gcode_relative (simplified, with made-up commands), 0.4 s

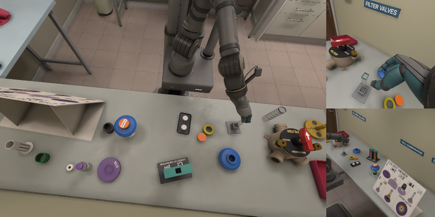R 404 239 170, -7 46 -88, 99 15 0, 19, tips 13 18 105, 13 61 105, 5 37 62. Base. Camera 645 -67 680, -42 -2 -91, -10 99 3

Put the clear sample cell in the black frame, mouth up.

G91 G1 X-2.5 Y17.8 Z-17.0 A0.0 B0.0 C0.0 S19.0
